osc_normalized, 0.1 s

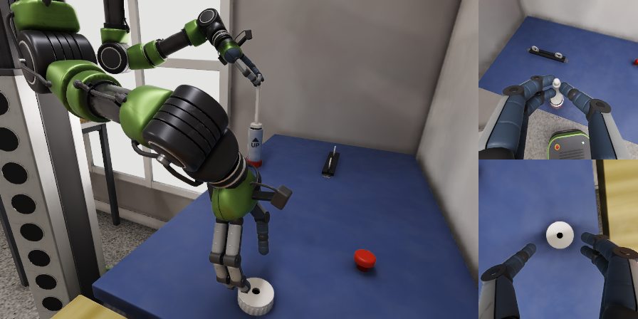R 476 -457 68, 22 -14 -97, -52 -86 0, 69, tips 0 -44 146, 12 43 146, -12 42 147. L 520 95 286, 72 -10 -69, -19 -98 -5, 3, tips 0 9 145, 12 -13 146, -12 -10 146. Base. Camera 439 -789 366, 4 93 -37, 100 -3 4

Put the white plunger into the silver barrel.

[0.000, 0.000, 0.000, 0.000, 0.000, 0.000, -0.11, 0.000, 0.000, 0.000, 0.000, 0.000, 0.000, 0.000, 0.000, 0.000, -0.002, 0.000, -0.050, 0.000, 0.000, 0.000, 1.00, 0.000, 0.000, 0.000, 0.000, 0.000, 0.000, 0.000, 0.000, 0.000, 0.000, 0.000, 0.000]
